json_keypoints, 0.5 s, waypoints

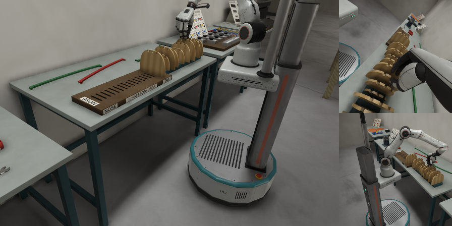R 518 -247 997, 0 0 -100, 23 97 0, 19, tips 21 47 176, 34 86 178, 9 86 178, -14 57 94, -30 55 85. Base. Camera 26 1444 1381, 28 -81 -51, -93 -36 6
{"arm": {"points": [518.4, -246.5, 1117.3, 513.7, -265.8, 997.4, 522.5, -228.2, 997.2], "thumb": [21.4, 46.6, 176.3], "index": [33.6, 86.5, 177.8], "middle": [9.2, 86.4, 178.1], "ring": [-13.9, 57.2, 93.9], "little": [-30.0, 55.4, 85.0]}, "base": [0.0, 0.0, 0.000]}

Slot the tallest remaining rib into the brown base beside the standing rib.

{"arm": {"points": [518.6, -247.5, 1097.6, 515.5, -259.9, 977.7, 521.1, -236.0, 977.6], "thumb": [21.5, 52.2, 176.3], "index": [33.6, 79.2, 177.8], "middle": [9.2, 75.9, 178.2], "ring": [-13.9, 57.3, 94.1], "little": [-29.7, 55.4, 85.0]}, "base": [-0.1, 0.0, 0.000]}
